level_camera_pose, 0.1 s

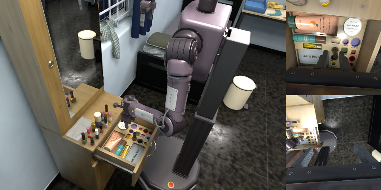R 60 488 1173, 0 100 0, 41 0 91, 110. L -12 1009 799, -1 100 1, 41 0 91, 30. Base. Camera 1730, 6 68 73, 100 -8 0
R515622543500600500541500591110 L497752450499600501541500591030 B500500500

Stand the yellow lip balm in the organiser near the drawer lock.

L488743451500600500541500591030
